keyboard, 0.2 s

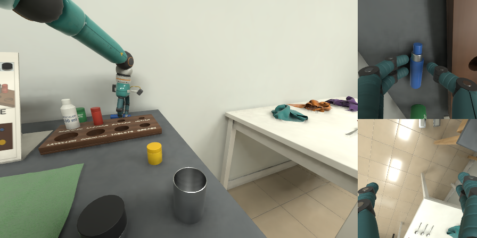R 341 -133 -34, 0 100 0, -70 0 72, 126, tips 0 -75 146, 12 74 147, -12 74 147. L -260 208 607, -17 98 -1, 11 1 -99, 29, tips 0 24 145, 12 -22 147, -12 -22 147. Base. Head 46 21. Camera 1078, 0 35 94, 100 0 0

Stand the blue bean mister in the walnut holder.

L> x9 thumb 0 -3 0 index 0 3 0 middle 0 3 0
